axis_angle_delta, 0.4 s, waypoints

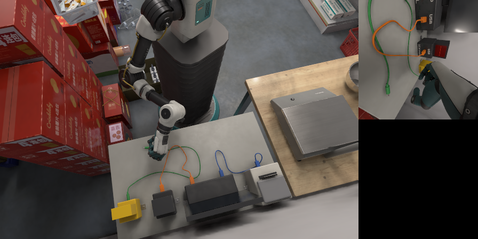R 321 -507 941, -33 -68 -65, 94 -32 -14, 13, tips 18 27 107, 17 67 108, 7 43 74, -10 40 66, -21 39 59. Base. Camera 578 -508 1844, -31 21 -93, 62 79 -3

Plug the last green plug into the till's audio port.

position: -1.4 3.0 -1.9; rotation: 0.17 -0.46 -0.87 21.1; gripper: 1.4; thumb: -0.1 0.0 0.0; index: -0.1 0.1 0.0; middle: 0.0 0.0 0.0; ring: 0.0 0.0 0.0; little: 0.1 0.0 -0.1
base: 0.0 0.0 0.0
